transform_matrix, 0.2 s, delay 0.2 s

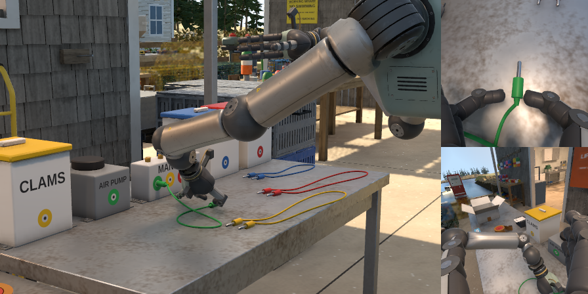R 502 -61 1246, 45 89 -7, 89 -45 -5, 126, tips 0 -75 145, 23 74 147, 0 74 147, -23 74 147. L 654 -63 821, 9 -72 -69, -99 2 -15, 21, tips 0 20 129, 23 -100 132, 0 -19 130, -23 -100 132. Base. Camera -322 1404 1286, 53 -83 -17, -84 -54 0
right matrix: 0.076 0.892 0.445 0.502 0.041 -0.449 0.893 -0.061 0.996 -0.050 -0.071 1.246; gripper: 0.126; thumb: 0.000 -0.075 0.145; index: 0.023 0.074 0.147; middle: 0.000 0.074 0.147; ring: -0.023 0.074 0.147
left matrix: -0.118 -0.989 0.089 0.654 -0.691 0.018 -0.723 -0.063 0.713 -0.147 -0.685 0.821; gripper: 0.021; thumb: 0.000 0.020 0.129; index: 0.023 -0.100 0.132; middle: 0.000 -0.019 0.130; ring: -0.023 -0.100 0.132
base: 0.000 0.000 0.000

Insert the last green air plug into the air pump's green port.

right matrix: 0.076 0.892 0.445 0.501 0.043 -0.449 0.893 -0.061 0.996 -0.049 -0.072 1.247
left matrix: -0.129 -0.988 0.083 0.655 -0.697 0.031 -0.717 -0.068 0.706 -0.150 -0.692 0.806; gripper: 0.022; index: 0.023 -0.103 0.129; ring: -0.023 -0.103 0.129
base: 0.000 0.000 0.001
